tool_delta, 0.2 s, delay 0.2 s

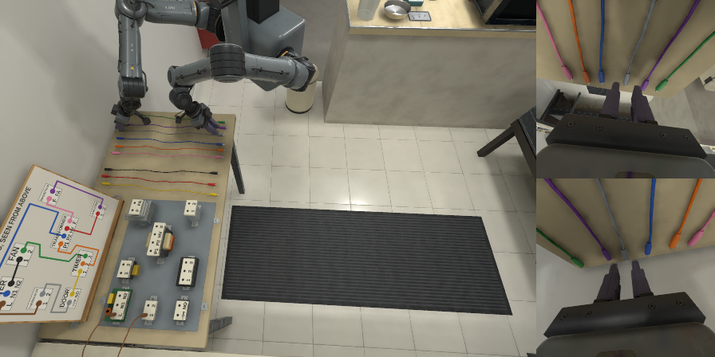R -670 936 731, -61 79 4, -6 0 -100, 23. L -242 938 701, 47 88 -3, 6 0 100, 23. Base. Camera 986, -1 90 44, 100 1 0

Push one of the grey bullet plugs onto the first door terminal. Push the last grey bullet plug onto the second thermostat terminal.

R515501526500500500500 L510499528500500499500 B500500500
